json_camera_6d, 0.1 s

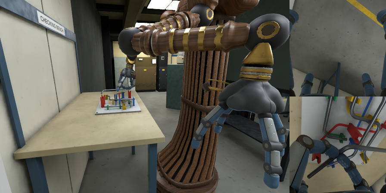R -162 -61 1177, -21 94 26, -93 -28 24, 2, tips 0 -10 161, 140 0 161, 0 11 161, -141 0 162. L 248 135 376, -8 97 22, 4 -21 98, 195, tips 0 110 179, 110 0 179, 0 -110 179, -110 0 179. Base. Camera 344, 0 -97 -24
{"right": {"position": [-0.162, -0.061, 1.177], "rotation": [-0.301, 0.190, -0.934, -0.929, -0.279, 0.243], "gripper": 0.002, "thumb": [0.000, -0.010, 0.161], "index": [0.140, 0.000, 0.161], "middle": [0.000, 0.011, 0.161], "ring": [-0.141, 0.000, 0.162]}, "left": {"position": [0.248, 0.135, 0.376], "rotation": [-0.996, -0.088, 0.023, 0.041, -0.214, 0.976], "gripper": 0.195, "thumb": [0.000, 0.110, 0.179], "index": [0.110, 0.000, 0.179], "middle": [0.000, -0.110, 0.179], "ring": [-0.110, 0.000, 0.179]}, "base": [0.000, 0.000, 0.000]}

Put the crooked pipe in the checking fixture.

{"right": {"position": [-0.162, -0.056, 1.178], "rotation": [-0.293, 0.187, -0.938, -0.930, -0.284, 0.234], "gripper": 0.000, "thumb": [0.000, 0.003, 0.149], "index": [0.140, 0.000, 0.161], "middle": [0.000, -0.010, 0.142], "ring": [-0.147, 0.000, 0.156]}, "left": {"position": [0.248, 0.135, 0.377], "rotation": [-0.996, -0.088, 0.023, 0.041, -0.213, 0.976], "gripper": 0.195, "thumb": [0.000, 0.110, 0.179], "index": [0.110, 0.000, 0.179], "middle": [0.000, -0.110, 0.179], "ring": [-0.110, 0.000, 0.179]}, "base": [0.000, 0.000, 0.000]}
